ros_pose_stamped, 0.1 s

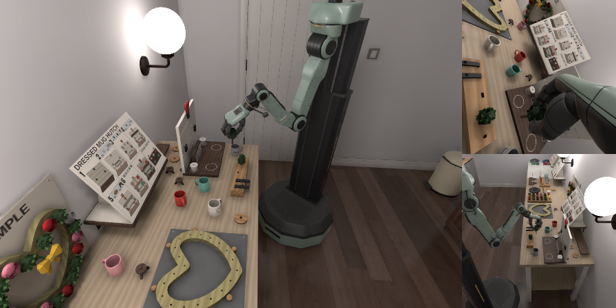R 520 -188 225, -10 -29 -95, 95 -32 0, 31, tips 19 29 149, 32 79 150, 8 80 149, -13 52 68. Base. Camera 1325 604 896, -58 -58 -58, -71 71 -1
pose: {position: {x: 0.5202, y: -0.1878, z: 0.2252}, orientation: {x: 0.803, y: 0.575, z: -0.128, w: 0.092}}
gripper: {position: 0.0313}
thumb: {thumb_x: 0.0190, thumb_y: 0.0291, thumb_z: 0.1485}
index: {index_x: 0.0315, index_y: 0.0792, index_z: 0.1501}
middle: {middle_x: 0.0084, middle_y: 0.0799, middle_z: 0.1494}
ring: {ring_x: -0.0133, ring_y: 0.0520, ring_z: 0.0677}
base: {forward: 0.0000, left: 0.0000, turn_left: 0.000}

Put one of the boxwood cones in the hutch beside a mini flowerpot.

pose: {position: {x: 0.5537, y: -0.2095, z: 0.2280}, orientation: {x: 0.758, y: 0.633, z: -0.121, w: 0.101}}
gripper: {position: 0.0166}
thumb: {thumb_x: 0.0210, thumb_y: 0.0480, thumb_z: 0.1445}
index: {index_x: 0.0298, index_y: 0.0691, index_z: 0.1472}
middle: {middle_x: 0.0081, middle_y: 0.0721, middle_z: 0.1466}
ring: {ring_x: -0.0133, ring_y: 0.0515, ring_z: 0.0677}
